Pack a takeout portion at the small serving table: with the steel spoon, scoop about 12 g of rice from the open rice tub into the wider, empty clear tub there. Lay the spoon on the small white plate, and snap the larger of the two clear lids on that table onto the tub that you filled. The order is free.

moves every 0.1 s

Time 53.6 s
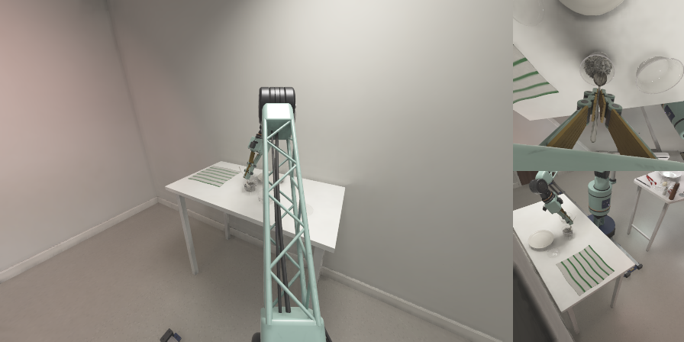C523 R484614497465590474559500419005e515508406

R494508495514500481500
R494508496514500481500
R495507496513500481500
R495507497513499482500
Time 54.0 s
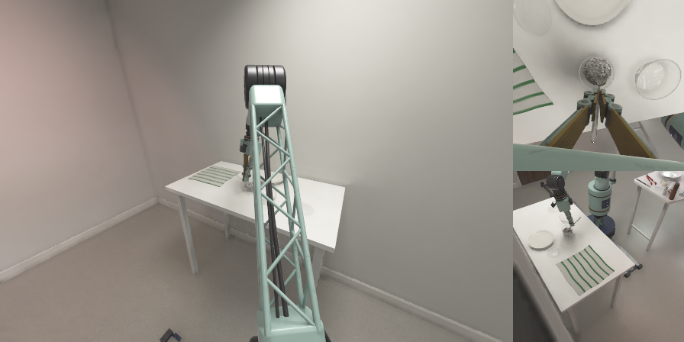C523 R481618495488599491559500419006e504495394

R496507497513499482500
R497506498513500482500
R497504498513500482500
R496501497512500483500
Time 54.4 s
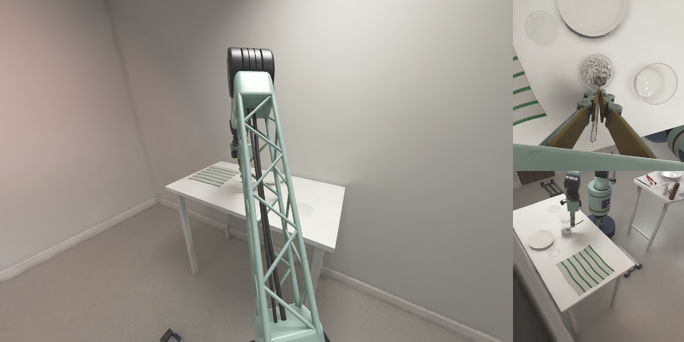C523 R480621494508599506559500420006e494487384

R495500496512500483500
R495500497512500483500
R494501497513500482500
R494501497512500482500
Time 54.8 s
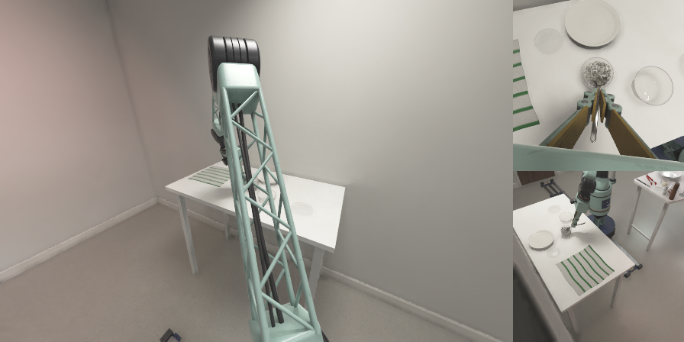C523 R478622493532591524559500420005e484484377

R494500496512500482500
R494498496512500483500
R494496495512500484500
R496492491510500486500
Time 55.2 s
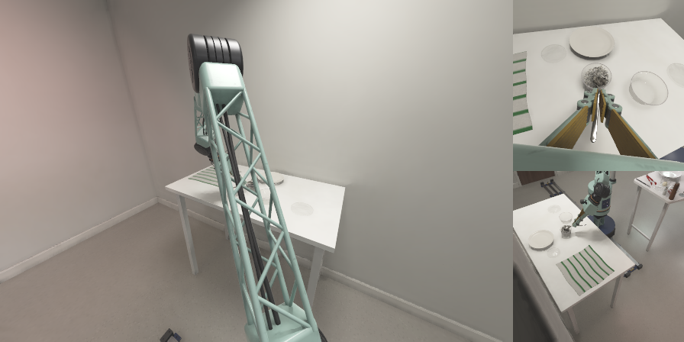C523 R476621491551577538560500420005e473484373

R500491485508501488500
R507492474505503493500
R513495465502504497500
R518497459499504500500
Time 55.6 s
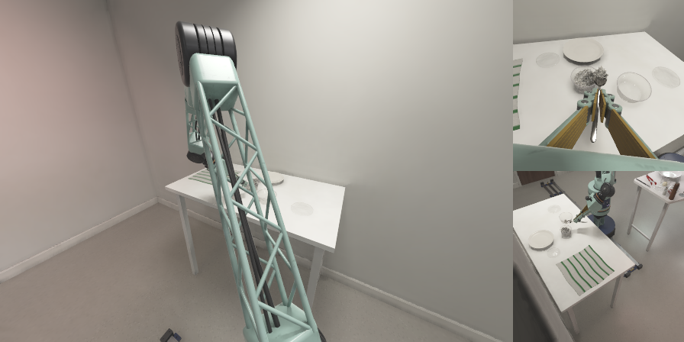C523 R479619481558570542558501418005e470481367

R519498456498505501500
R520498455497505501500
R520498457497505501500
R519498465496505503500
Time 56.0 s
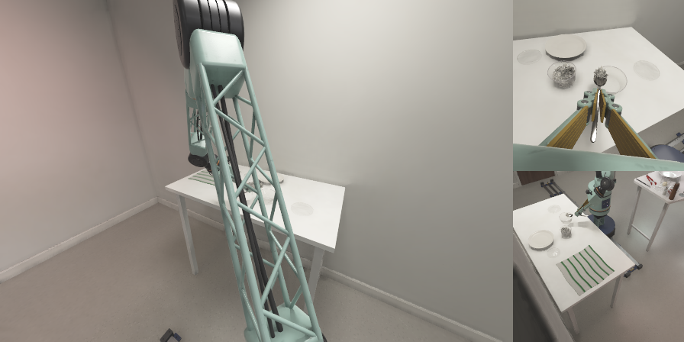C523 R487618464558571539555502416005e475473357

R518497474494505506500
R517495488491504511500
R515494499490502514500
R511494505492501513500
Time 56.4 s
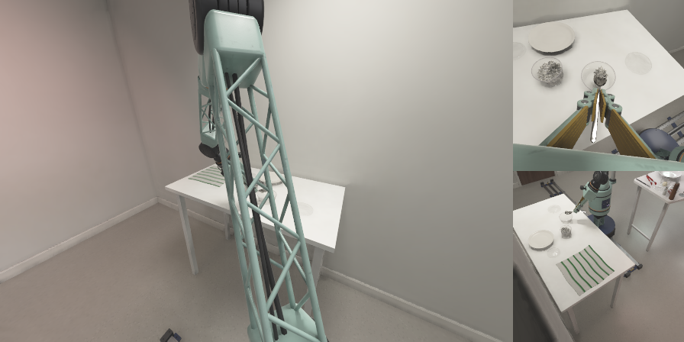C523 R494616457548583528551500414005e484468352

R506495505495500509500
R503497504498500504500
hold
hold
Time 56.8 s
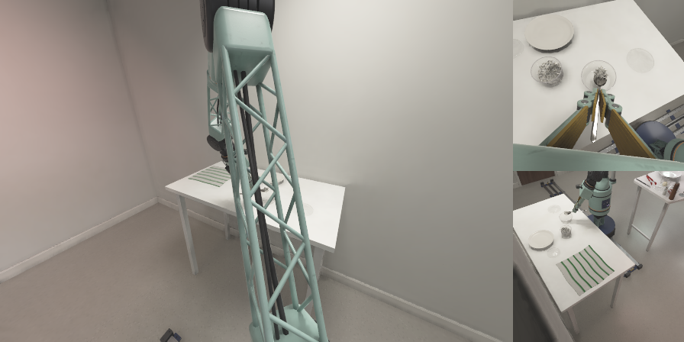C523 R496615458544586525551500414005e489467351

hold
hold
R500500500500500501500
hold
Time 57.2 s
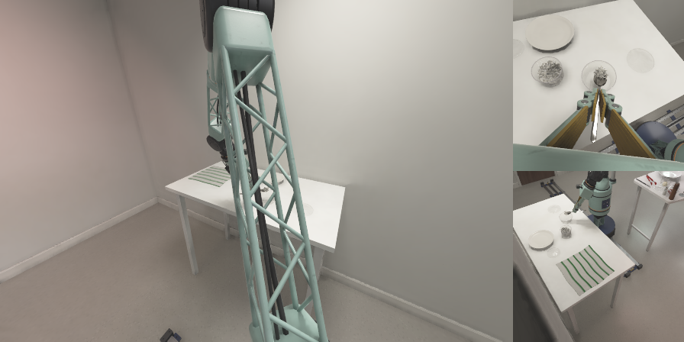C523 R496615458543586526551500414005e489467351

R502499500498500503500
R503498500496500506500
R506497501494500510500
R507496502492500514500
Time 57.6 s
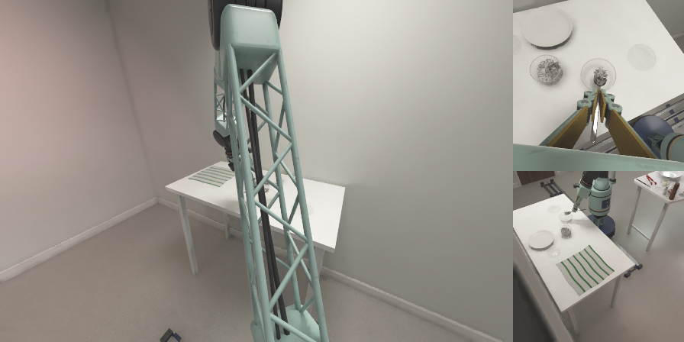C523 R497614459535591520551500414005e493466351

R508496503491500517500
R508496504490500518500
R508496505490500518500
R508495505490500517500
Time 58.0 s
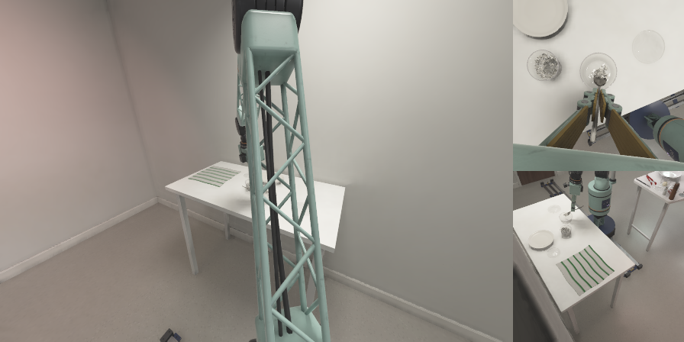C523 R500613460512599507551500414005e503467354

R509494506491500517500
R510494506491500517500
R511496506490500518500
R511497506490500518500
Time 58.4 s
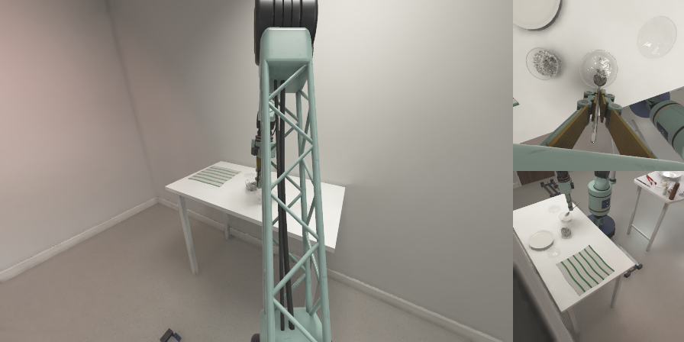C523 R504610462489599494551500414005e512470362

R511497507490500518500
R511498508490500517500
R512498508489500517500
R513499508489500518500
